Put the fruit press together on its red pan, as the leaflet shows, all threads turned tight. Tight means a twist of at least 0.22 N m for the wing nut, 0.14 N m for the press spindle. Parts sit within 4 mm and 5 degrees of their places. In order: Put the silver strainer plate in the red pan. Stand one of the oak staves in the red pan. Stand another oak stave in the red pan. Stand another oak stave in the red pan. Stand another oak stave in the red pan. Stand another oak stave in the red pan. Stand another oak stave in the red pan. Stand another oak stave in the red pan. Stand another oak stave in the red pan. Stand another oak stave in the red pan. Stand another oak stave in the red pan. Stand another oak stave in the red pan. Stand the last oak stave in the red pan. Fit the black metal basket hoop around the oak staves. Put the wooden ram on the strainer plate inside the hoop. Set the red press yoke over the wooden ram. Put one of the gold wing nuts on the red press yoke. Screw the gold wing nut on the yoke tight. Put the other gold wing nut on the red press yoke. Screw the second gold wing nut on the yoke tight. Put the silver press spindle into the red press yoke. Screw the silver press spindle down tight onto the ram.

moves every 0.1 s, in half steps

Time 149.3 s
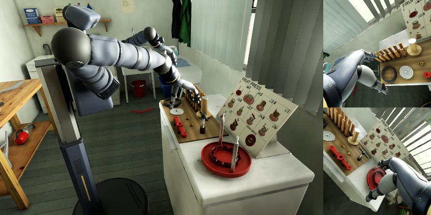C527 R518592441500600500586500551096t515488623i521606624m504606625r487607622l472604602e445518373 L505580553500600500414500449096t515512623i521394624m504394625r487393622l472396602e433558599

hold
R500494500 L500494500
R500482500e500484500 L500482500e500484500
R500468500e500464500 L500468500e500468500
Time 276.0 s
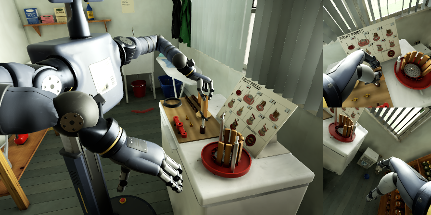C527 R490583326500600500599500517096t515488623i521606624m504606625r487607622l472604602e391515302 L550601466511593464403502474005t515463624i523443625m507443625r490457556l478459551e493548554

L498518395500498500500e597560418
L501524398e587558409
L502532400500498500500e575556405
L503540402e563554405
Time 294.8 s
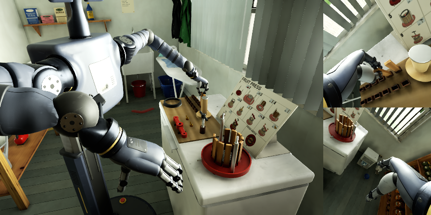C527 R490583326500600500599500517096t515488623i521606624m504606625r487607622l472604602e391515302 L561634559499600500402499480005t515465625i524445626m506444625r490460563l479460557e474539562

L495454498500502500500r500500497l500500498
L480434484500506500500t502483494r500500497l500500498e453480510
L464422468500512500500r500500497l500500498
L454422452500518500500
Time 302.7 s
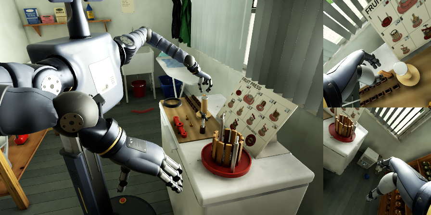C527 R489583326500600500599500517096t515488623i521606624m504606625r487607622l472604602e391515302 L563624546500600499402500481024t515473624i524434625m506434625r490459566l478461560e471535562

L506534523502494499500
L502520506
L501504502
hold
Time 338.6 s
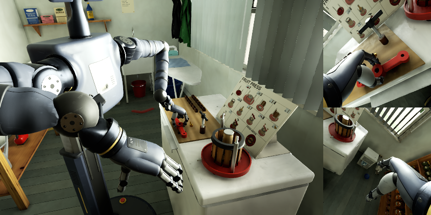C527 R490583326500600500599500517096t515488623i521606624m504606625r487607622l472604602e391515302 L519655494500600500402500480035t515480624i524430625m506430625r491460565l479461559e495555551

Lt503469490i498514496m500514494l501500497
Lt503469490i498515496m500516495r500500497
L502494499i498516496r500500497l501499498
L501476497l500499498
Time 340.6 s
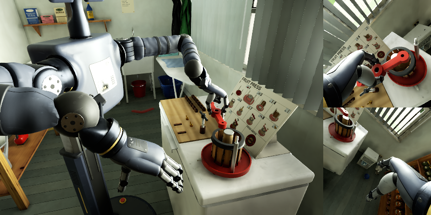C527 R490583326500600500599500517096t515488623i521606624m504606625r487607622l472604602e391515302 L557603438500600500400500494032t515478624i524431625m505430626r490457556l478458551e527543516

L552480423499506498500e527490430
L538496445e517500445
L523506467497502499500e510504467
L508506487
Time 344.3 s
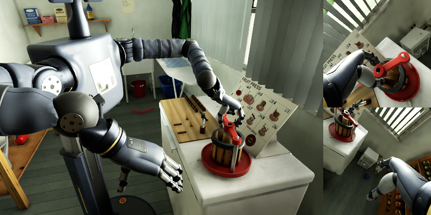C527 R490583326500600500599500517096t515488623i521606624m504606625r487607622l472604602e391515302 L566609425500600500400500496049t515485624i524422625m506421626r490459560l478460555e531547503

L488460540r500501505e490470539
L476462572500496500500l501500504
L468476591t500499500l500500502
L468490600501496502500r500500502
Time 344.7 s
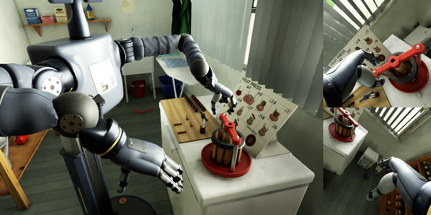C527 R490583325500600500599500517096t515488623i521606624m504606625r487607622l472604602e391516302 L561603438501600500400501494049t515485624i524422625m506421626r490460565l479461559e527542517

L471504601501496502500r500500501
L472514598500496500500
L472520598500496500500e435502583
L474520598501496502500
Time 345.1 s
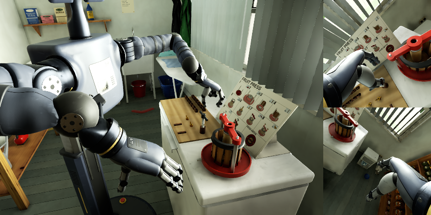C527 R490582326500600500599500517096t515488623i521606624m504606625r487607622l472604602e391515302 L554606463500600500400500491048t515485624i524422625m506421626r490460566l478461559e514543537

L474524598501496502500
L472532596500496500500
L472540592500496500500
L473546587500496500500
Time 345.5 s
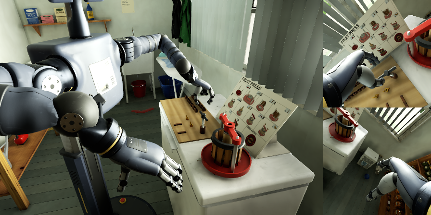C527 R489583326500600500599500517096t515488623i521606624m504606625r487607622l472604602e391515302 L549612482500600500401500488048t515485624i524422625m506421626r490460566l478461559e495544552

L471554582500496500500
L470560578500494500500
L469564576500494500500
L469568572500496500500
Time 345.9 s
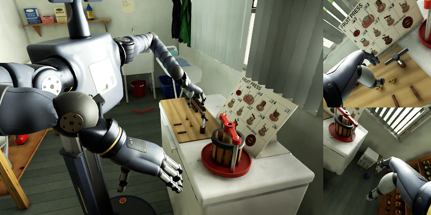C527 R489583326500600500599500517096t515488623i521606624m504606625r487607622l472604602e391515302 L541627501500600500401500484048t515485624i524422625m506421626r490460566l478461559e480544560

L471572569500496500500
L470572567500494500500
L471568563
L473562558500496500500
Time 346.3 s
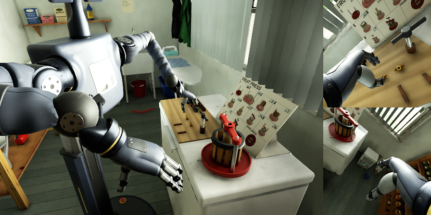C527 R490583326500600500599500517096t515488623i521606624m504606625r487607622l472604602e391515302 L534643516500600500402500481048t515485624i524422625m506421626r490460566l478461559e475542562

L482550540
L491538518
L498520505
hold
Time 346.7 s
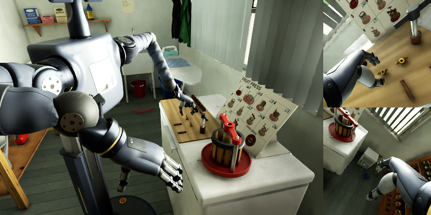C527 R490583326500600500599500517096t515488623i521606624m504606625r487607622l472604602e391515302 L532650520500600500402500480048t515485624i524422625m506421626r490460566l478461559e477543561

hold
hold
L503516501t500496500i500504500m500505500
L503534503t500495500i500505500
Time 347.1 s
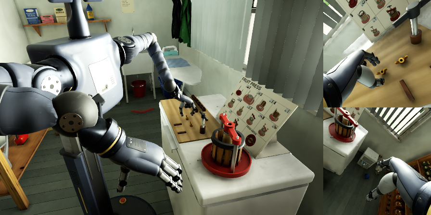C527 R489582326500600500599500517096t515488623i521606624m504606625r487607622l472604602e391515302 L532652520500600500402500480044t515483624i524424625m506424626r490460566l478461559e478544561

L503538501i500505500m500506500
L502532499502500499500t500496500i500505500m500506500
L500518500t500496500i500505500m500506500
Lt500496500i500505500m500506500
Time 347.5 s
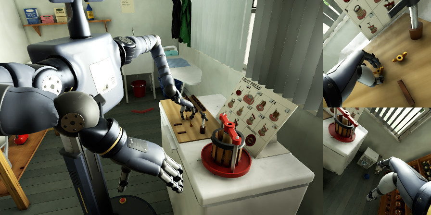C527 R490583326500600500599500517096t515488623i521606624m504606625r487607622l472604602e391515302 L533658520500600501402500480032t515478624i524430625m506431626r490460566l478461559e483547558

Lt500496500i500505500m500506500
Lt500496500i500505500m500506500
L500500500t500496500i500505500m500506500
Lt500495500i500505500m500506500
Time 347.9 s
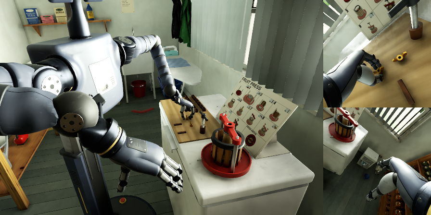C527 R489583326500600500599500517096t515488623i521606624m504606625r487607622l472604602e391515302 L533658520500600501402500480022t515474624i524435626m506438626r490460566l478461559e483547559

Lt500495500i500506500m500506500
Lt500495500i500506500m500506500
Lt500495500i500506500m500506500
Lt500499500i500506500m500501499
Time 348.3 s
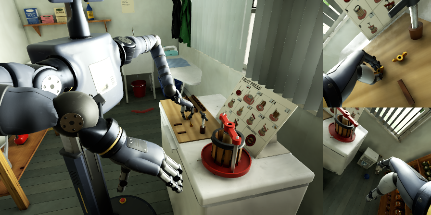C527 R489583326500600500599500517096t515488623i521606624m504606625r487607622l472604602e391515302 L533658520500600501402500480012t515470625i524442626m507443627r490460566l478461559e483547559

Lt500496499i500502499m500504498
Lt501489497i499504498m499506497r500500498l501500499
Lt501486495i498505497m499508496r500500497l501500497
Lt501487496
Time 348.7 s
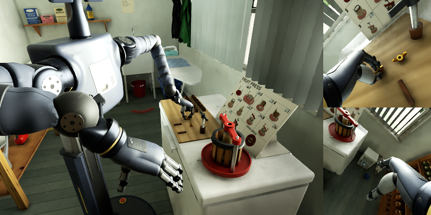C527 R490583326500600500599500517096t515488623i521606624m504606625r487607622l472604602e391515302 L533658520500600500402500480009t516468624i524443625m506444626r490460564l479461557e483547558

L500496500i499507498m500508497r500500497l501500497
L499480498i499507498m500507497r500500497l501499497
L501460491500498500500t499488497
L503444465500494500500r500500497l500500498
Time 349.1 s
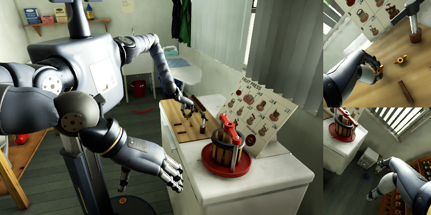C527 R490582326500600500599500517096t515488623i521606624m504606625r487607622l472604602e391515302 L533652519500600501402500479009t516468624i524443625m506444626r490460560l479460554e480545560

L503436440500488500500l500500498
L505436427500486500500t499487496r500499497
L507436422501486502500t499486496m500508497
L508436419501486502500t500484495i498508497l500499499
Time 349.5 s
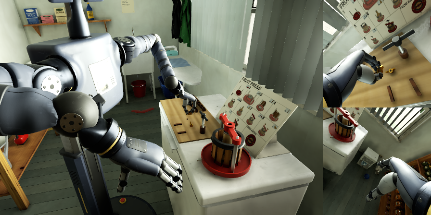C527 R489583326500600500599500517096t515488623i521606624m504606625r487607622l472604602e391515302 L534637502500600500405500468009t516468624i524443625m507444626r490459558l479460552e484546558

L507436422500486500500t500483494i498509497m499509496r499499499
L507438422500484500500
L508440419500484500500r500499499l500499499
L511442416500486500500r500499499e584508437
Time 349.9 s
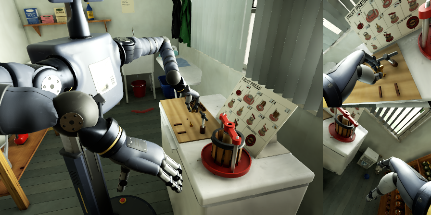C527 R489582326500600500599500517096t515488623i521606624m504606625r487607622l472604602e391515302 L536624484500600500409500458008t516467624i524443626m506444626r490459557l478459551e498549551

L513446415500484500500e587502428
L517450414500484500500e586498418
L520454411500486500500
L526458409501486502500
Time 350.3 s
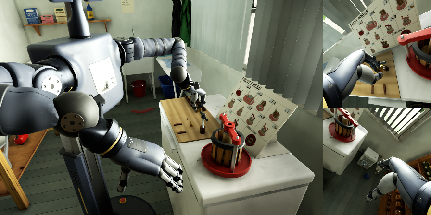C527 R490583326500600500599500517096t515488623i521606624m504606625r487607622l472604602e391515302 L540613465500600500415500447008t516467624i524443626m506444626r490458556l478459551e517549533

L529466410501484502500
L532474409500484500500e556486397
L535480406500486500500e549462390
L538482407500488500500e541446391
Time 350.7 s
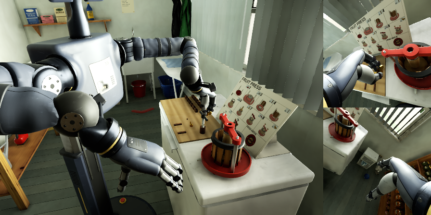C527 R490583326500600500599500517096t515488623i521606624m504606625r487607622l472604602e391515302 L548607444499600501422500438008t516467624i524443626m506444626r490458556l478459551e530545509

L539484409499486498500e527438387
Re497506499 L541484408499486498500e516452391
L541484408500486500500t499484495r500499499e508480400
L541486408498486501500e503502402
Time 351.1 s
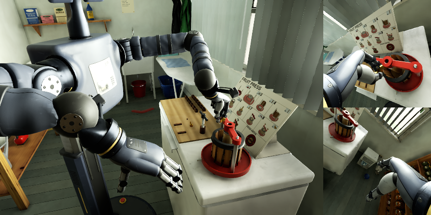C527 R489583326500600500599500517096t515488623i521606624m504606625r487607622l472604602e391516302 L557604423499600501429500429008t516467624i524443626m506444626r490458556l478459551e534536485

L541488408497486499500e496506402
L539494415499486498500e490508402
L535498423499488498500
L527506442499492498500
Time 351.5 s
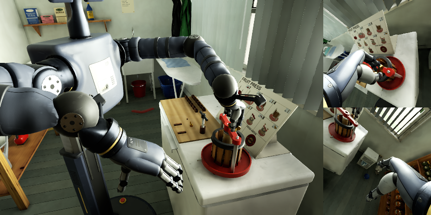C527 R490583325500600500599500517096t515488623i521606624m504606625r487607622l472604602e391515302 L565603405499600500436500423008t515467624i524444626m506444626r490457556l478459551e532538464

L518512466500494500500
L509508489
L502502499
hold
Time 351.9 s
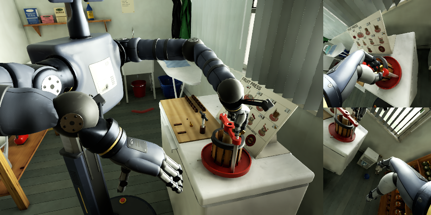C527 R490583326500600500599500517096t515488623i521606624m504606625r487607622l472604602e391515302 L566604402499600501438500421008t515467624i524444626m506444626r490457556l478459551e530540457

L501500502499500498500
hold
L500500500500502500500
L500502500503506501500
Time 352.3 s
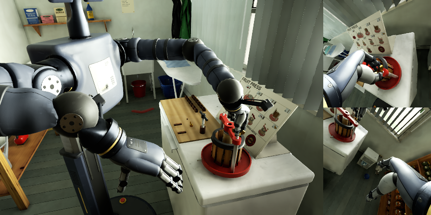C527 R490583325500600500599500517096t515488623i521606624m504606625r487607622l472604602e391515302 L566604402500600501437500422008t515467624i524444626m506444626r490457556l478459551e531540458

L501502502504512501500
L501504502507516502500
L502506499507520502500
L501508497507518502500
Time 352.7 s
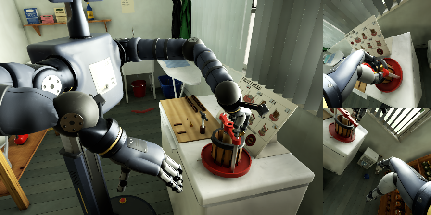C527 R490583326500600500599500517096t515488623i521606624m504606625r487607622l472604602e391515302 L567605402499600506428503431008t515467624i524444626m506444626r490457556l478459551e531540458

L500508500504512501500i497509496
L500510500503506501500
L501510502
L500510500t499488497i499507498m500507497
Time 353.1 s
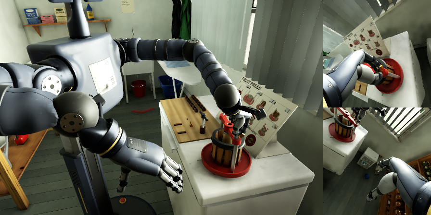C527 R490583326500600500599500517096t515488623i521606624m504606625r487607622l472604602e391515302 L567607402498600508425504434008t515468624i523444625m506445626r490457556l478459551e530541458

L500510500
L500500500t499487496
Lt499484495i498508497m500508496
hold
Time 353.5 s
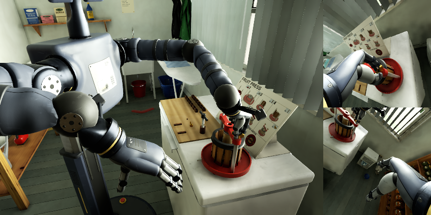C527 R489583326500600500599500517096t515488623i521606624m504606625r487607622l472604602e391515302 L567608402498600508425504434008t515468624i523444626m506445626r490457556l478459551e530541458

L500500500
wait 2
L500500500500504500500t499486495i499508497
L500500500500526500500t499488496i499507497m500506497
L500500500500548500500
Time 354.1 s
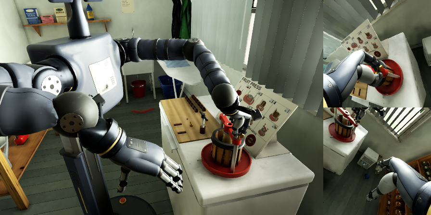C527 R489583326500600500599500517096t515488623i521606624m504606625r487607622l472604602e391515302 L567608402499600508417504445009t515468624i523444625m506445626r490457556l478459551e531540460

L498500501500558500500
L498500501500556500500e510482547
L500500500500534500500
hold
